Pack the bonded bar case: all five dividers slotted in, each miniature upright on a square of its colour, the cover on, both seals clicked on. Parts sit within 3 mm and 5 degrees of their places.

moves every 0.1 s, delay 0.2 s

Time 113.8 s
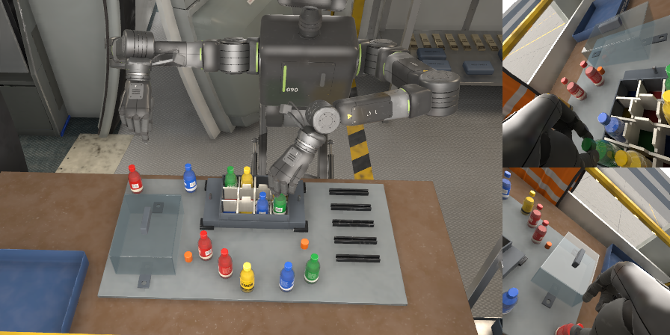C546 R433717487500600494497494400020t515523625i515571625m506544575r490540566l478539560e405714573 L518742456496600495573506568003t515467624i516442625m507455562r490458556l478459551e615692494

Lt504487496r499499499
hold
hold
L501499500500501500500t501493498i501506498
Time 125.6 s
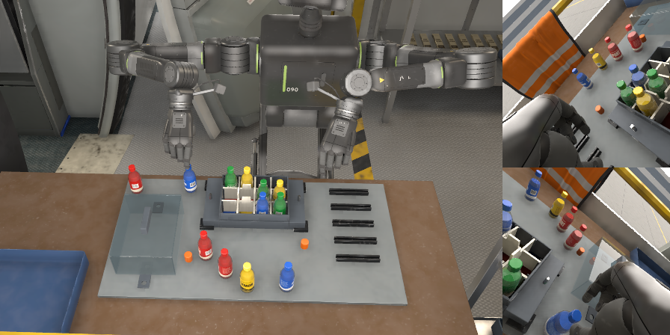C546 R457737484500600494497494400018t515524625i515571625m506544575r490540566l478539560e405713565 L554730471497600492537508592021t515478624i515428626m507457574r490460566l478461559e643682511

L560491507501493500500e544515538
L559491507500494500500e540518539
L559491506501494500500e537519541
L559491506501494499500
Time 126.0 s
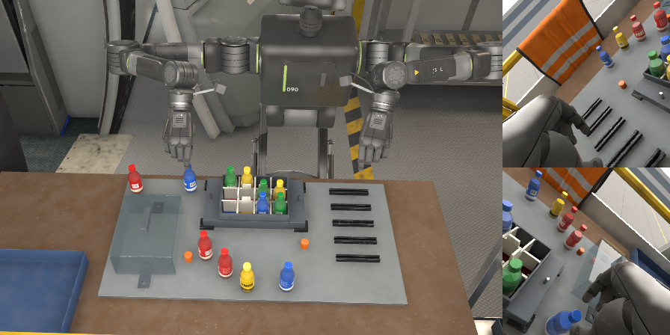C546 R457737484500600494497494400018t515524625i515571625m506544575r490540566l478539560e405713565 L577727474498600493529508595021t515478624i515428626m507457574r490460566l479461559e661687526

L559492506501494499500
L559492506500494500500
L559492506500494500500
L559491506500493500500
